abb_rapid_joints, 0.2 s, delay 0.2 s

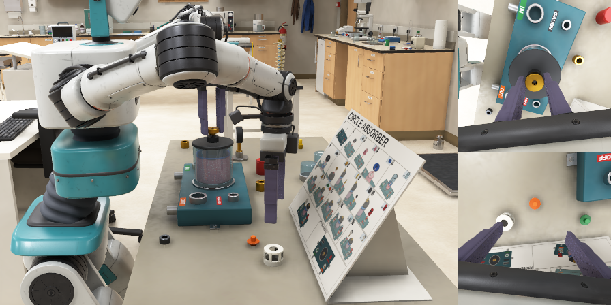R joints 119 48 -125 109 -75 73 -107, 434 -241 98, -1 0 -100, 35 94 0, 120. L joints 116 26 -94 117 114 -86 20, 331 58 198, 0 0 -100, 93 36 0, 35. Torso joints 319. Base. Camera 214 -1178 506, 12 95 -29, 99 -13 -1
T_ROB_R: MoveAbsJ [119.0,48.0,-124.6,109.3,-75.2,73.0,-106.6], vmax, fine, tool0;
T_ROB_R: g_MoveTo 120.4;
T_ROB_L: MoveAbsJ [116.0,25.6,-94.2,116.6,114.3,-86.2,20.3], vmax, fine, tool0;
T_ROB_L: g_MoveTo 35.1;
Set_torso [319.1];
Set_base [0.0,0.0,0.0];

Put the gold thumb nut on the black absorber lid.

T_ROB_R: MoveAbsJ [119.0,47.9,-124.6,109.2,-75.1,73.0,-106.6], vmax, fine, tool0;
T_ROB_L: MoveAbsJ [109.3,25.7,-87.6,116.7,110.4,-91.7,-31.7], vmax, fine, tool0;
T_ROB_L: g_MoveTo 25.3;
Set_base [-0.1,0.0,0.0];
